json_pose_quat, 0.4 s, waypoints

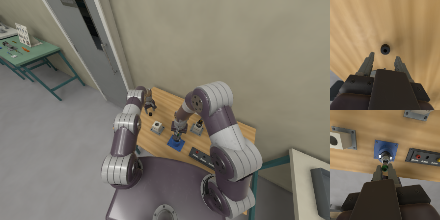R 355 -6 178, 0 0 -100, 0 -100 0, 19. L 584 268 69, -2 -1 -100, 67 -74 -1, 60. Base. Camera 17 16 878, 59 12 -80, 19 -98 0
{"right": {"position": [0.355, -0.006, 0.178], "rotation": [0.001, -1.000, 0.000, -0.002], "gripper": 0.019}, "left": {"position": [0.584, 0.268, 0.069], "rotation": [0.001, -0.934, -0.357, 0.012], "gripper": 0.060}, "base": [0.000, 0.000, 0.000]}

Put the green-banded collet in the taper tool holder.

{"right": {"rotation": [0.002, -1.000, 0.000, -0.001], "gripper": 0.000}, "left": {"position": [0.587, 0.271, 0.053], "rotation": [0.002, -0.924, -0.382, 0.007]}}
